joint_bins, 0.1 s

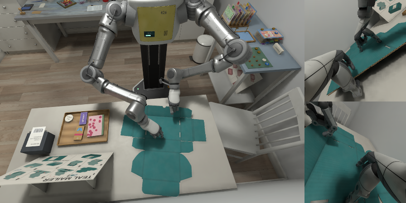R joints 49 37 -60 94 55 -51 7, 673 -63 15, 2 0 -100, 57 82 1, 71, tips 9 -9 133, 17 107 136, 6 47 78, -11 43 69. L joints 83 37 -125 125 7 -80 132, 542 63 40, 25 3 -97, -96 12 -24, 22, tips 15 -24 122, 17 -77 124, 7 -47 80, -11 -43 71. Torso joints 730. Base. Camera 964 -89 873, -51 3 -86, 8 100 -1

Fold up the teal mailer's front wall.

128 128 128 128 128 128 128 136 128 126 128 128 131 128 128 128 127 128 128 126 131 129 129 127 127 131 125 56 128 128 128 128 128 128 128 128 128 128 128 128 128 128 128 128
